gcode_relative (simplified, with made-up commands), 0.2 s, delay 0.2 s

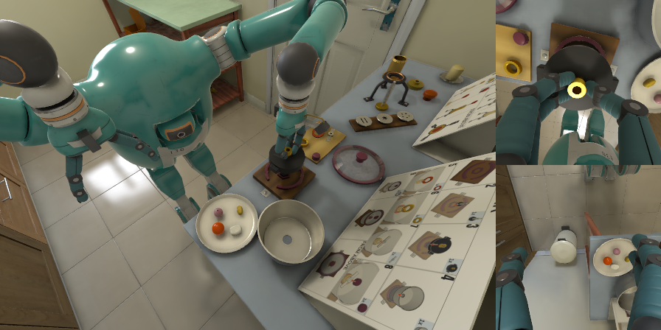R 303 -216 1074, 0 0 -100, 0 100 0, 126, tips 0 -75 146, 12 74 147, -12 74 147. L 462 129 985, 0 3 -100, 16 -99 -3, 11, tips 0 15 145, 12 -12 147, -12 -13 146. Base. Camera 683 -198 1422, -47 40 -79, 69 72 -5

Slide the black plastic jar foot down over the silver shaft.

T2 G91 G1 X0.1 Y0.0 Z-4.6 A-0.2 B-0.2 C0.0 S0.5
T2 M100 (middle) 0.0 -0.4 1.0
